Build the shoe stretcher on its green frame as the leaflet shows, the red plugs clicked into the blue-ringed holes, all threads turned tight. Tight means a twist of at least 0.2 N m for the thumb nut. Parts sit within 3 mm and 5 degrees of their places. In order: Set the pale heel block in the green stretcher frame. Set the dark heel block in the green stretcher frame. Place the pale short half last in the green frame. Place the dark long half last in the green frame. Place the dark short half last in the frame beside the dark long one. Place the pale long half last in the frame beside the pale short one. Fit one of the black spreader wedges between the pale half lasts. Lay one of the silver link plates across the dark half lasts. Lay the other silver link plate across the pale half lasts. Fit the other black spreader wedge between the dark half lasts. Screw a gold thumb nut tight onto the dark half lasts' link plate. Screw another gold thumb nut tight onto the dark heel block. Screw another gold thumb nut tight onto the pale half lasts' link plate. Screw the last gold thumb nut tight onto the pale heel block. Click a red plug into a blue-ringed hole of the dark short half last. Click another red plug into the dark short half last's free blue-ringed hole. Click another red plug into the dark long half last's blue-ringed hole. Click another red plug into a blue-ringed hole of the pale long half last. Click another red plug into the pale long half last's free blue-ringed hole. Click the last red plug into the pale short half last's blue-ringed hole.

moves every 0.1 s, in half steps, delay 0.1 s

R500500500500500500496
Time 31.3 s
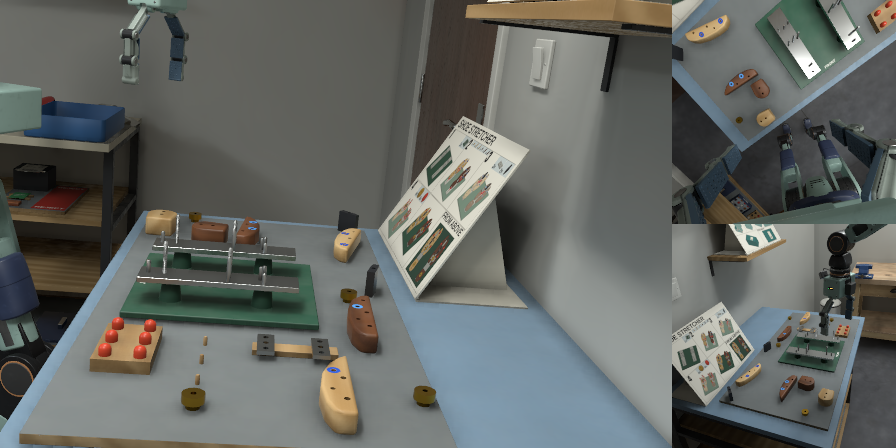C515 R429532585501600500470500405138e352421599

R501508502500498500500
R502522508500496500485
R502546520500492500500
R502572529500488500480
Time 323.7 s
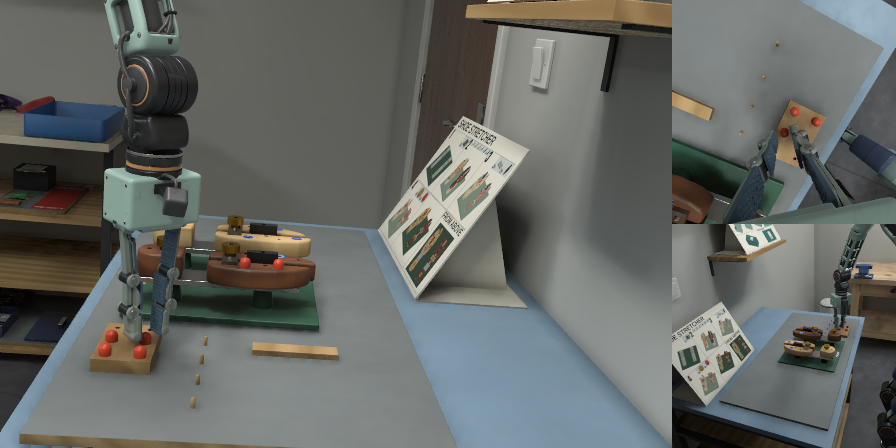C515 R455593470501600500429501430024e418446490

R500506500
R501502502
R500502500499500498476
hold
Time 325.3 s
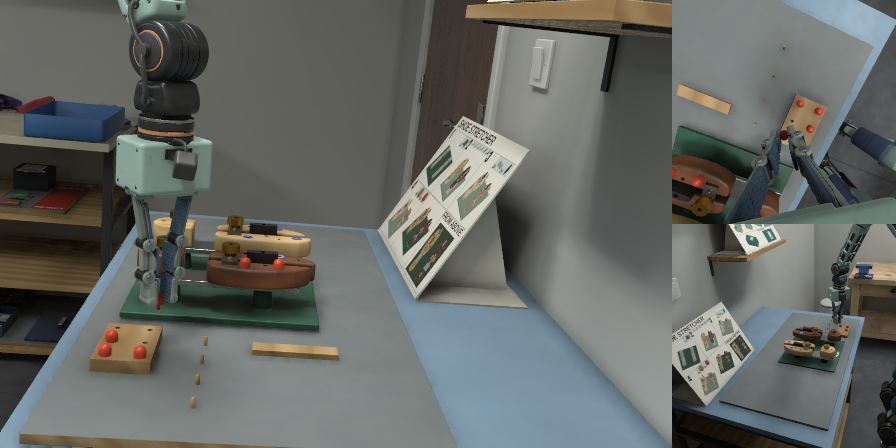C515 R460578478501600500424501435013e411439500

R571458596498524501500
R574468603500526500500
R575478605502526499500
R575480605502524499500
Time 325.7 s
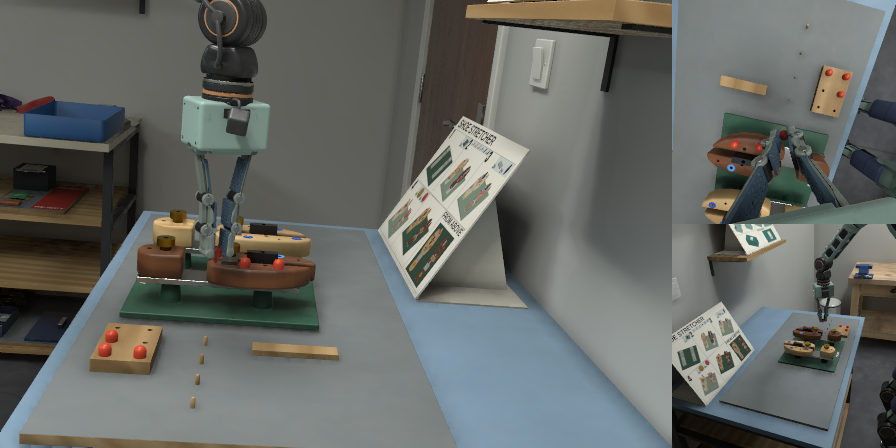C515 R475571499501600500413500450013e412442514

R569488597502522499500
R561498583501520497500
R546510564501516497500
R533518544502512499500
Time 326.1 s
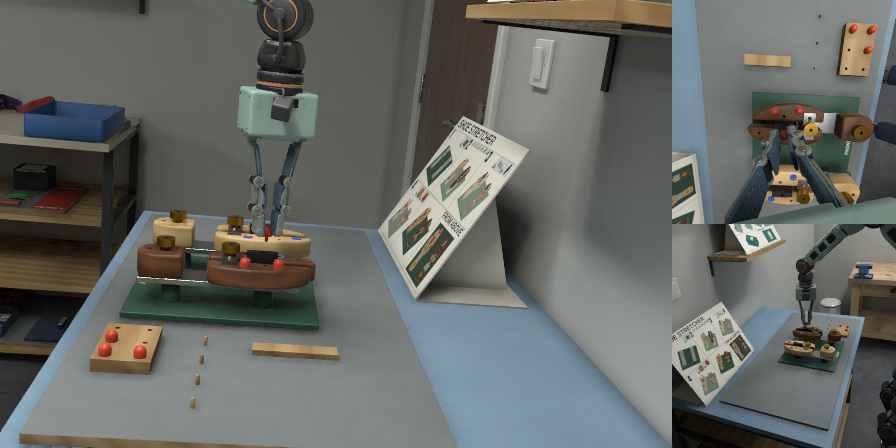C515 R488570518501600499407501464013e416449524

R518522524
R508522510
R503514501
R499508498
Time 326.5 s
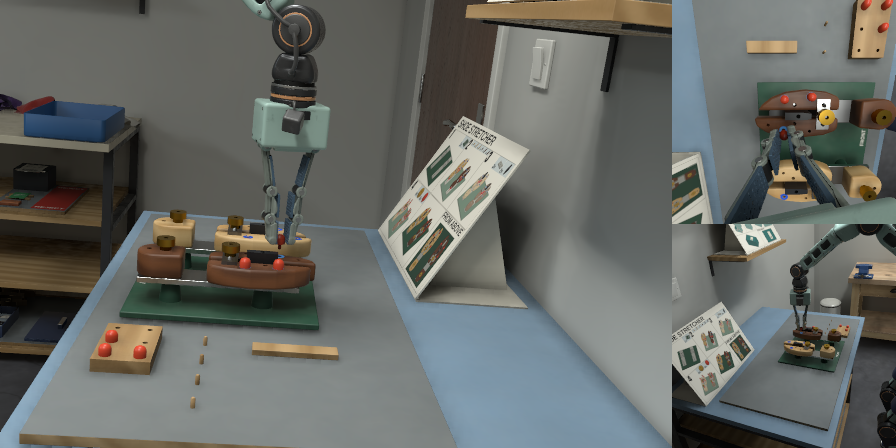C515 R491574521501600500406501466013e419453526

hold
R500500500
hold
hold
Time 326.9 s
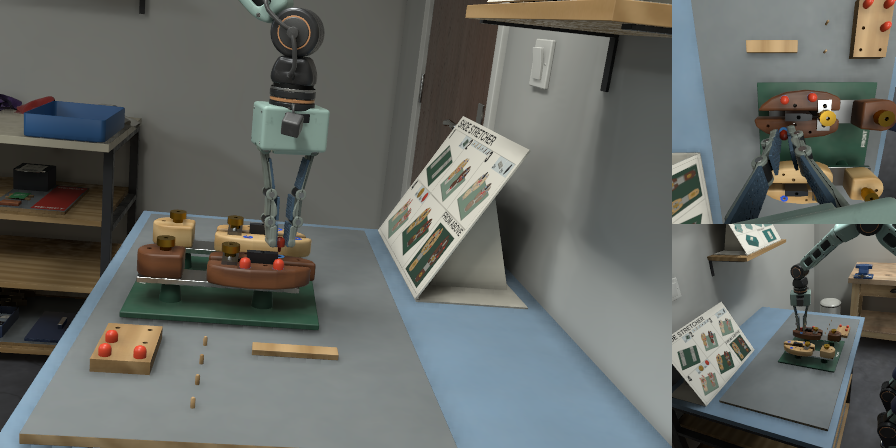C515 R491574521501600500406501466013e419453525

hold
R500502500
R503506501
R504508503
R501508502
R501508502
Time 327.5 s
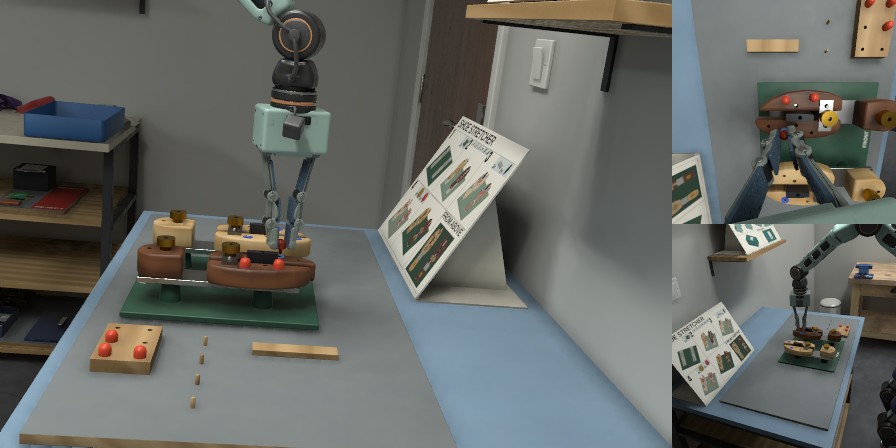C515 R491576522501600500406501466013e420454526

R500508500
R500510500
R500512500
R503510501
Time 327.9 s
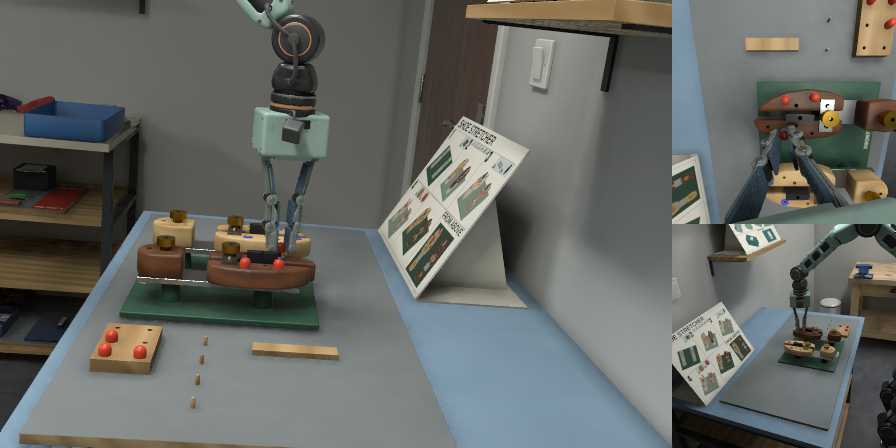C515 R491577522501600500406501466013e420455526

R503504501
hold
hold
R502506499
R502512499
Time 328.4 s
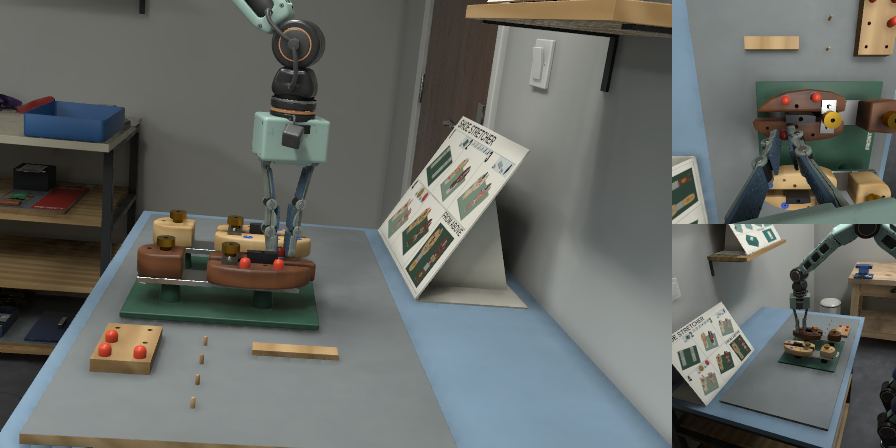C515 R491578522501600500406501466013e421456526

R503516501
R503520501
R503522501
hold
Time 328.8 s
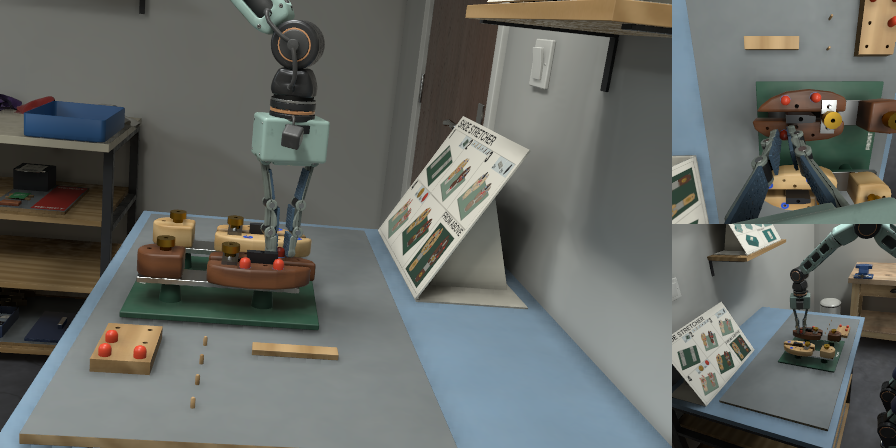C515 R491578522501600500406501466013e421456526

R503514501
R503508501
R503502501
R503498501
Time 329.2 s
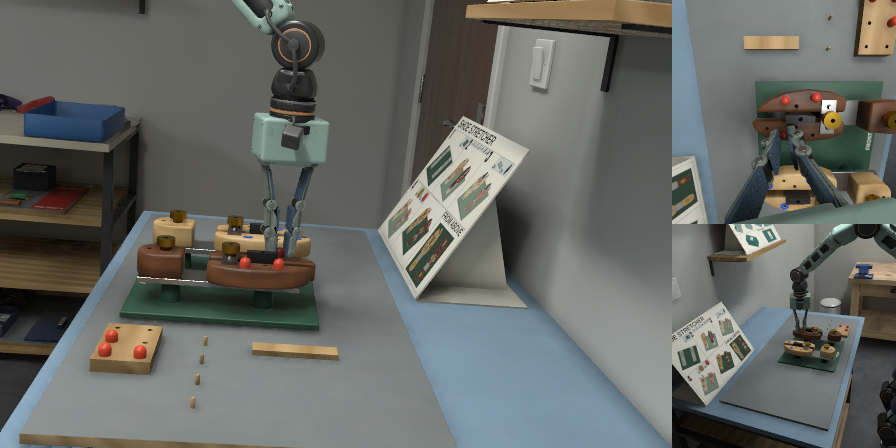C515 R491578522501600500406501466013e421456526

hold
hold
R503500501499500498510
R503500501499500498506
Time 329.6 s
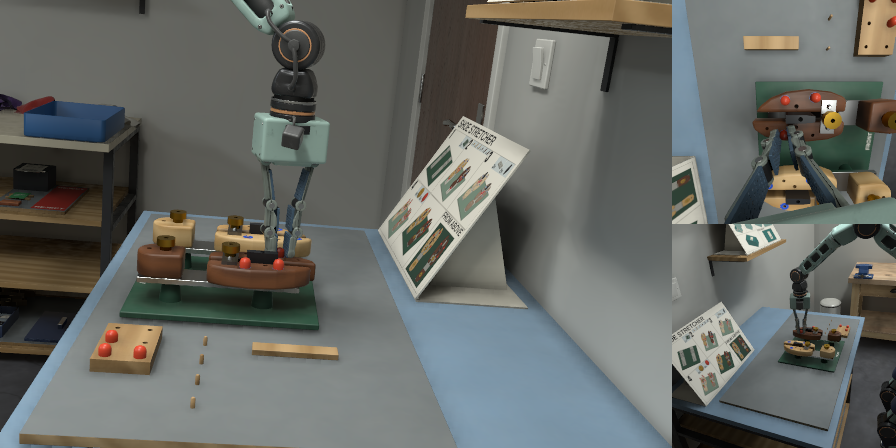C515 R491578522501600500406501466016e421456526

hold
hold
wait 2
R500486500
R495470496
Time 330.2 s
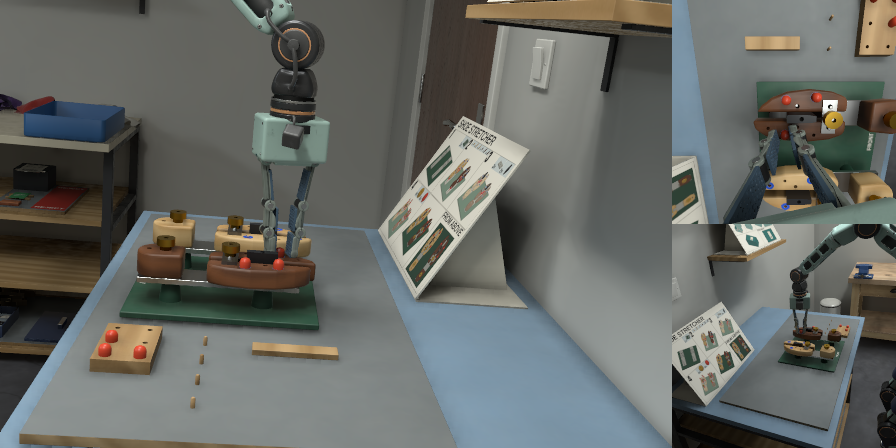C515 R491578522501600500406501466020e420455526

R479458478500494500500
R460458456501484502503
R440476432501478502500
R425502418500472500504
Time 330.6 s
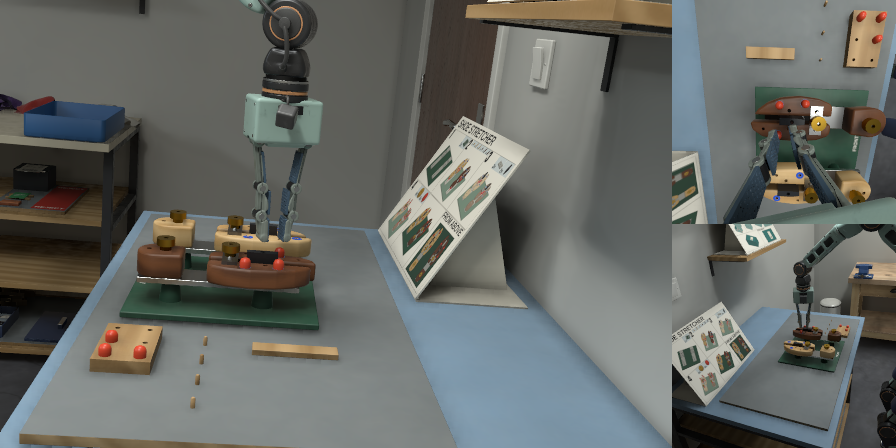C515 R485570515501600500409501459022e414446520

R419516414500470500500
R419516414501470502500
R418516413499470503500
R421518413499472503504
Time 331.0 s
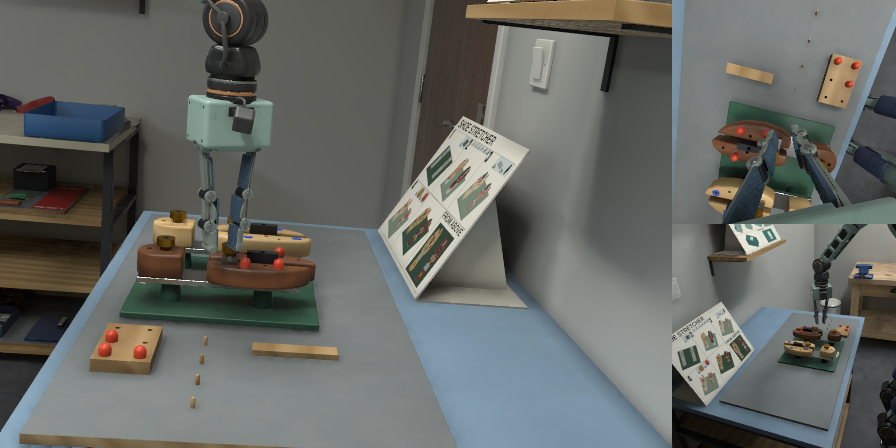C515 R468573496502600501420502440024e408438508

R422518415501472502500
R423520417500472500500
R434524429498476501500
R447530445499480503500
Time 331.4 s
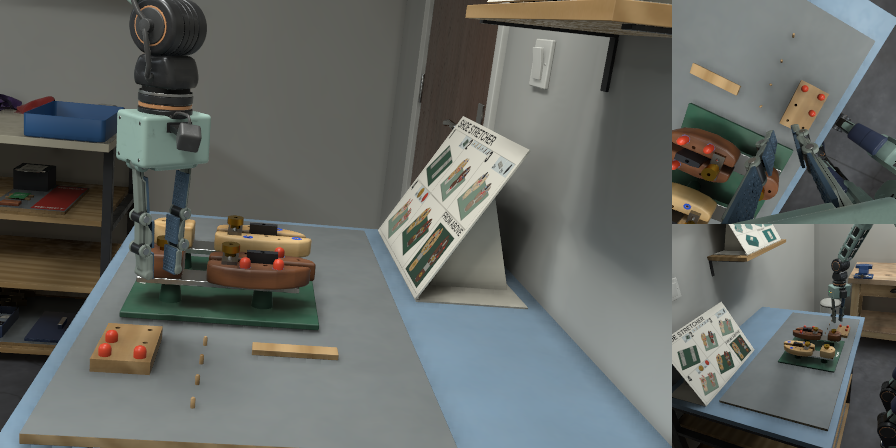C515 R451577477502600501435502424028e405435495

R466534464499486503500
R480536477500492500500
R490530490
R496520497
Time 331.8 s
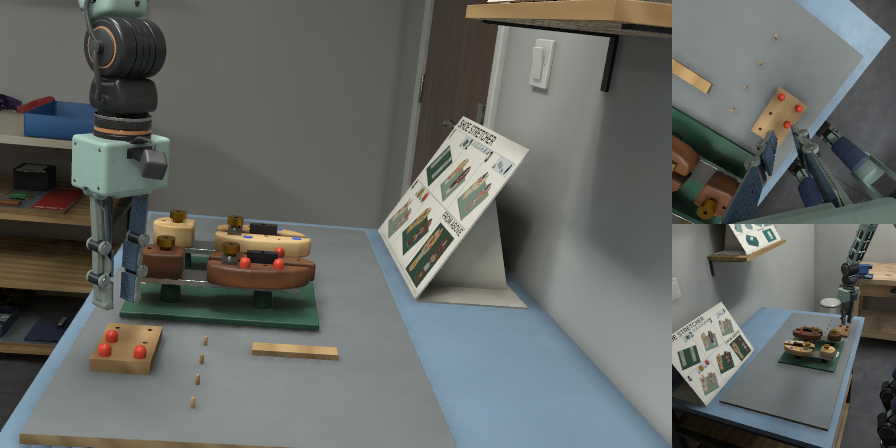C515 R445585469501600501442501419028e409438489

R500512500
R500506500
R500502500
hold
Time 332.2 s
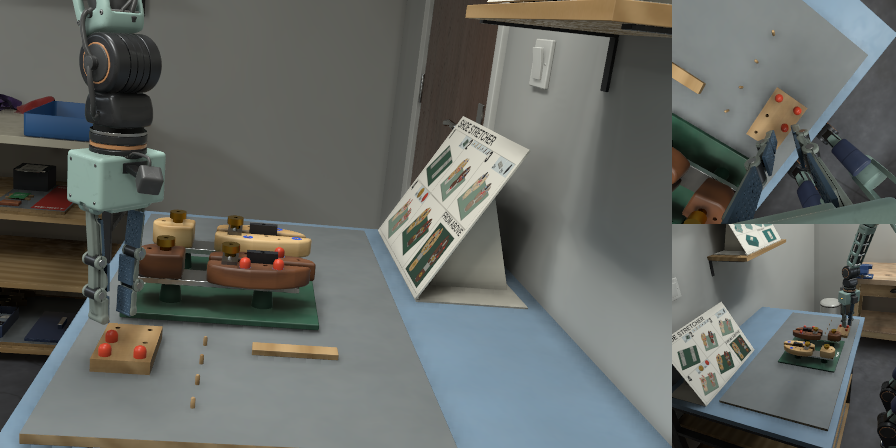C515 R445587469501600500442501419028e410439488

hold
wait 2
R501514497
R501528497498500501497
R501532497
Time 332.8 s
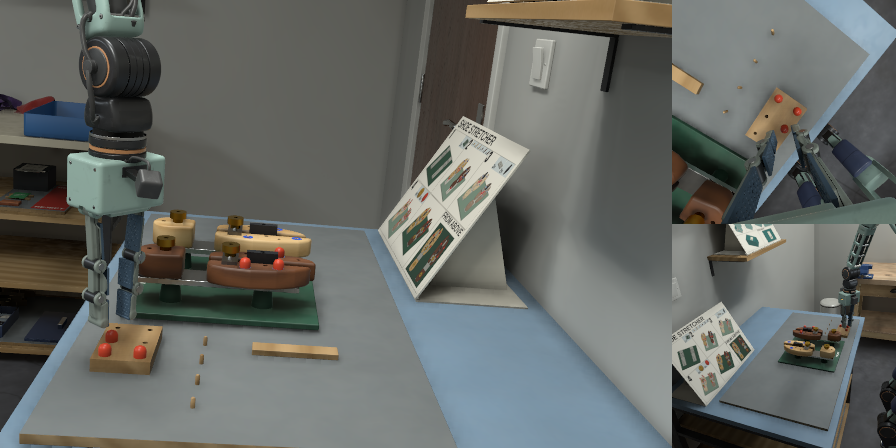C515 R445590469501600500442500419028e412441488

R500524500
R499516498
R502508499
hold
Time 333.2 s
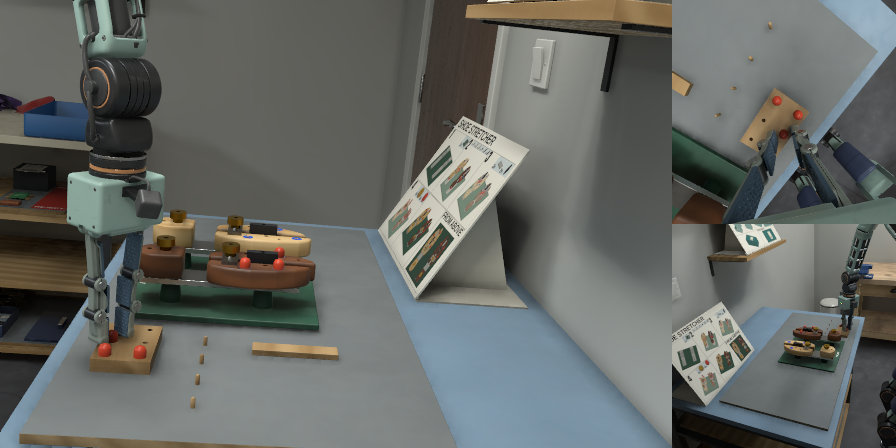C515 R445594469501600500442500419025e415443487

hold
R498500501500500500475
hold
hold
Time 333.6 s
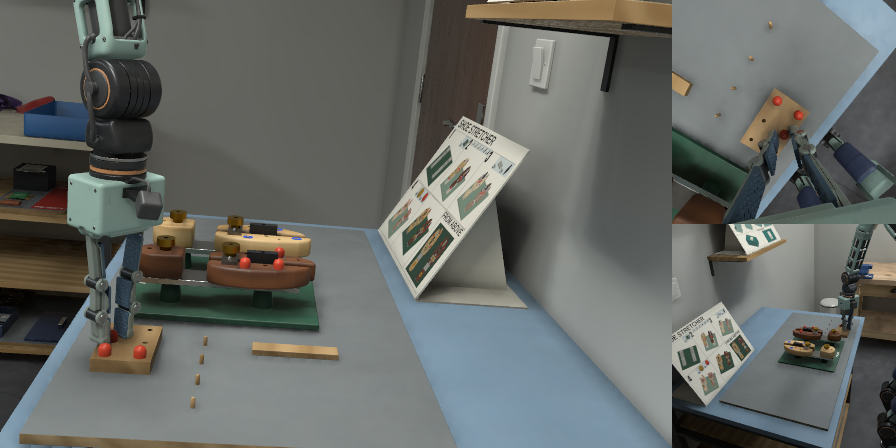C515 R445594469501600500442500419015e415443487

hold
hold
hold
hold
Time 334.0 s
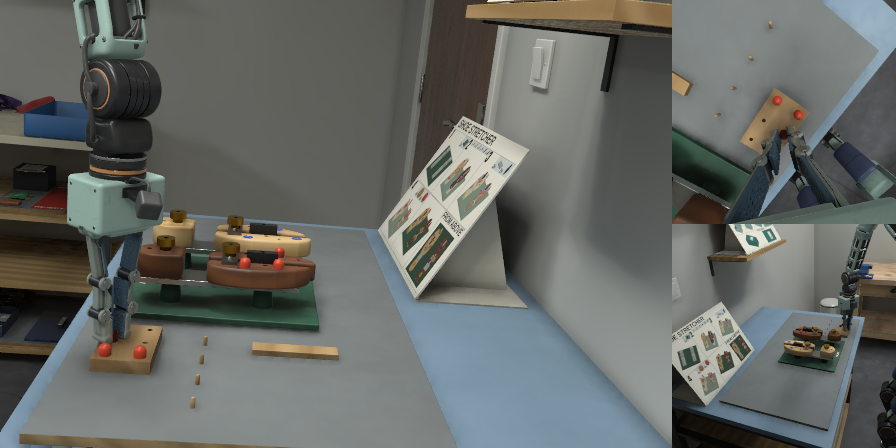C515 R445594469501600500442500419013e415443487

hold
R500488500
R501470502
R507450517500498500500
R516436534500496500500
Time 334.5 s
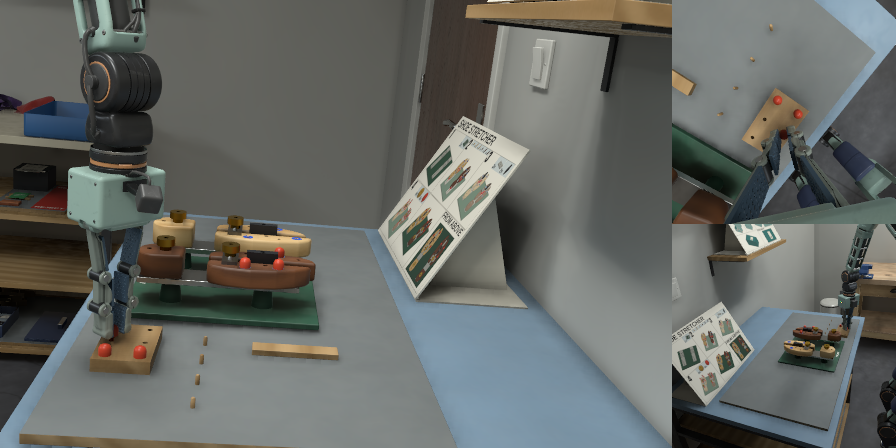C515 R445589469501600500442500419013e411439489

R529436562500494500500
R540446585500490500500
R547458599498490501500
R548468604500490500500
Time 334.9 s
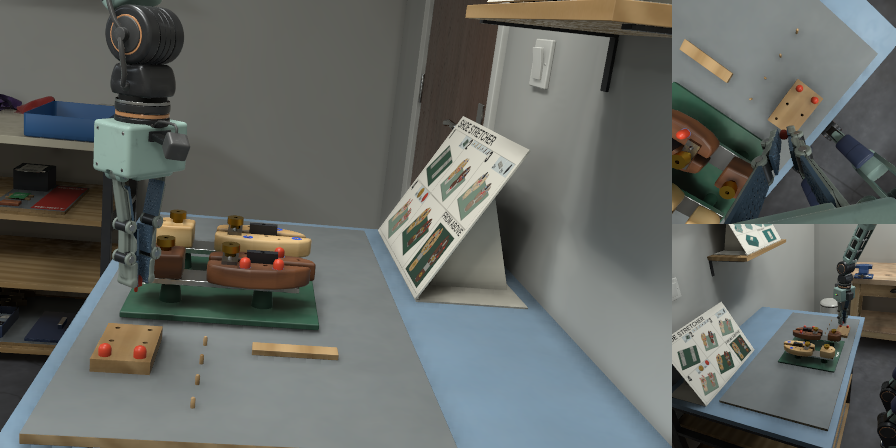C515 R452576485501600500447500415013e404434502

R548476604500488500500
R550480605502488499500e504510553
R551484606500490500500
R550486607500490500500
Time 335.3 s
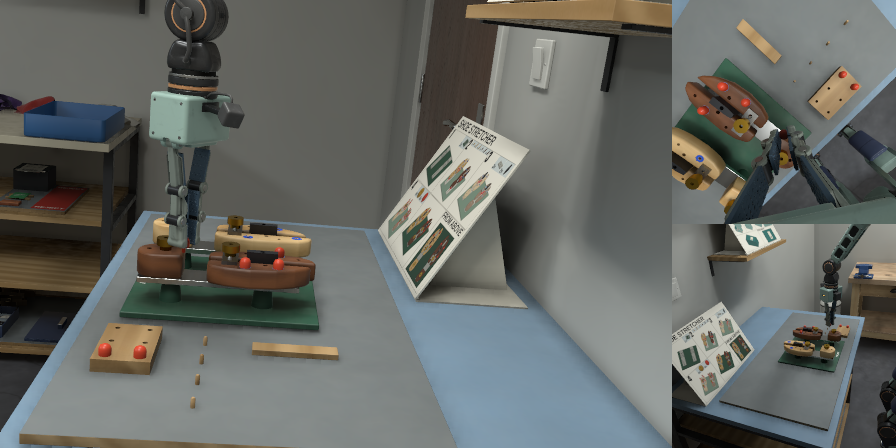C515 R462571508501600499454500411013e404436514

R549490606502488499500
R549494603502488499500
R544500592502490499500
R535506577502492499500
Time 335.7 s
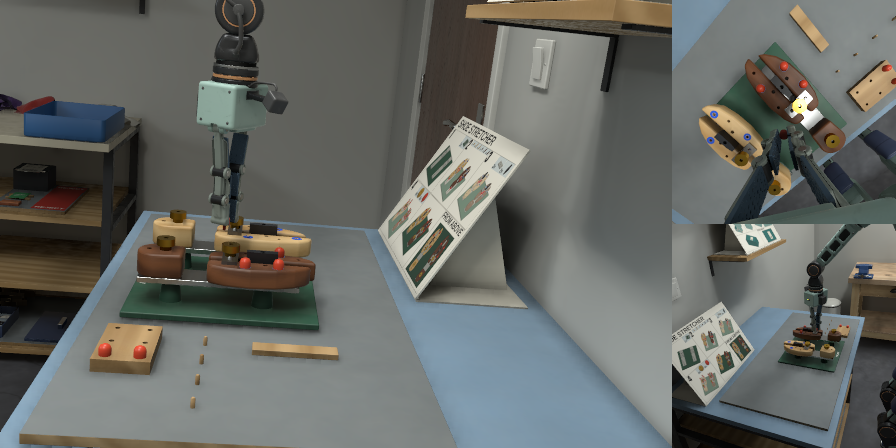C515 R472569531500600499461499408013e407442524

R525514555502494499500
R518520538
R509520520
R504518507
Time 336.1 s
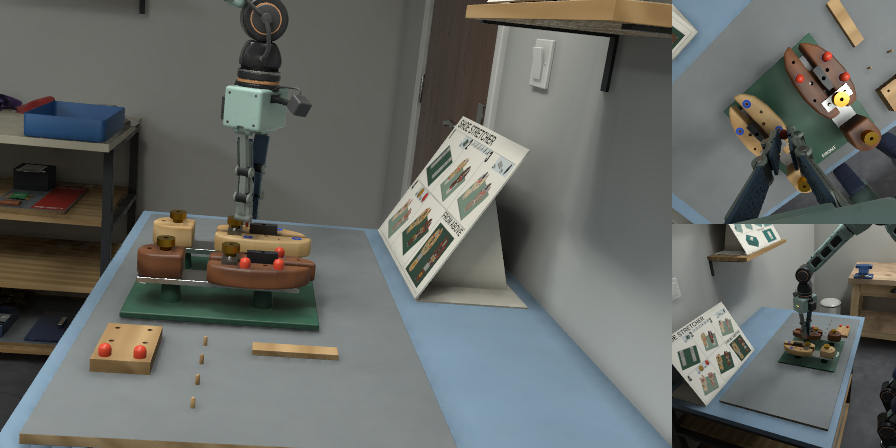C515 R477572542500600500465500406013e411447528

R500512500
hold
R500502500
hold
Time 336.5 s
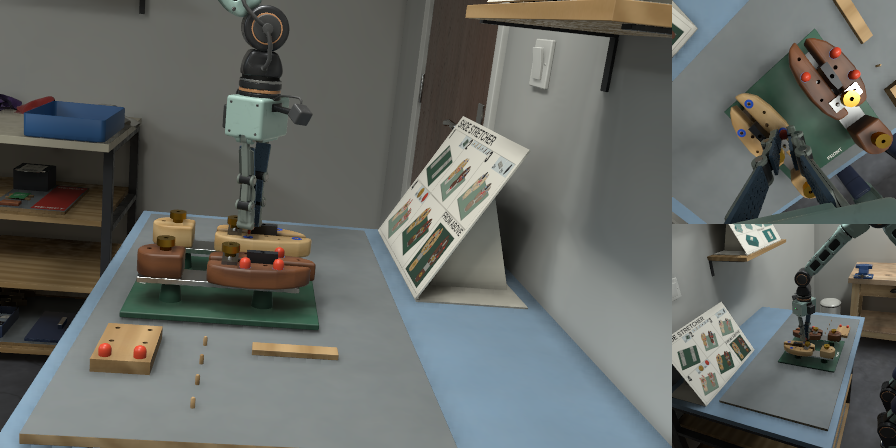C515 R477575543501600500465500406013e412447528

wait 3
R500502500
R499504503
R498506505
R499506503
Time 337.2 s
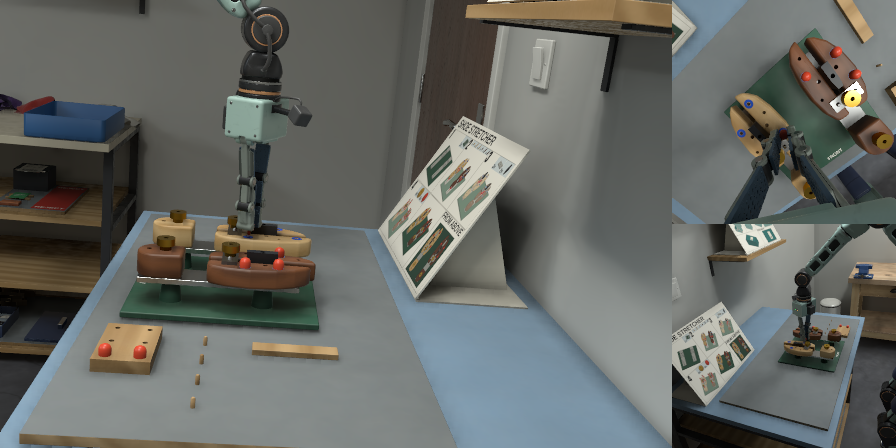C515 R477575543501600500465500406013e412448529

R500508500
R500510500
R500510500
R500510500
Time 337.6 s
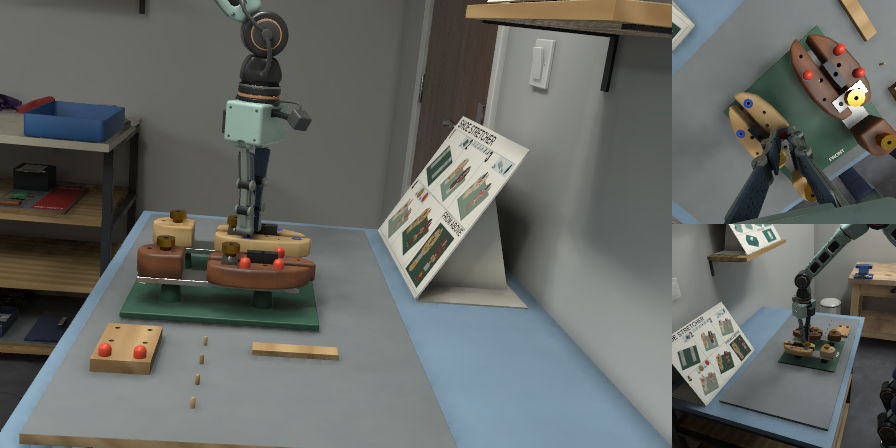C515 R477577543501600500465500406013e413449529

R500508500
hold
R500500500
hold
hold
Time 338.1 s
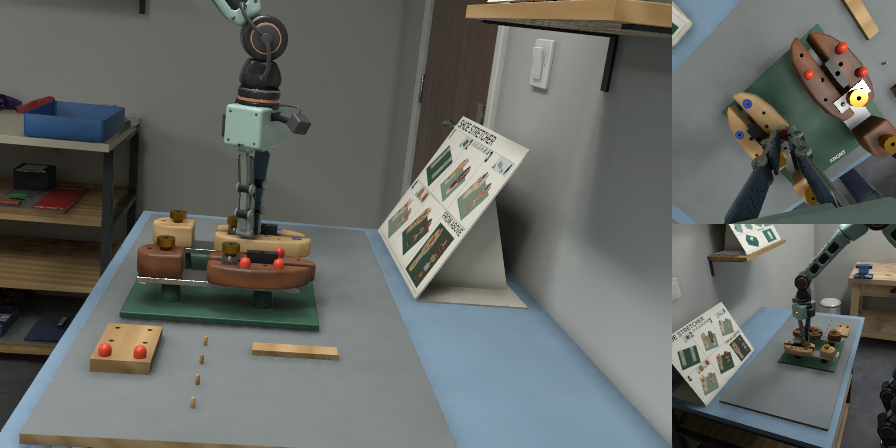C515 R477578543501600500465500406013e413449529

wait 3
R500506500
R500510500
R500516500
R500520500
R500522500
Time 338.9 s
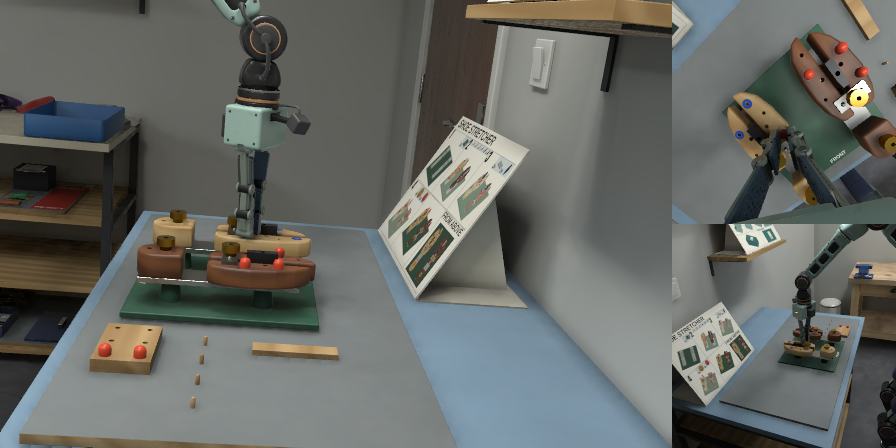C515 R477578543501600500465501406013e413449529

hold
R500514500
R500506500
R500502500
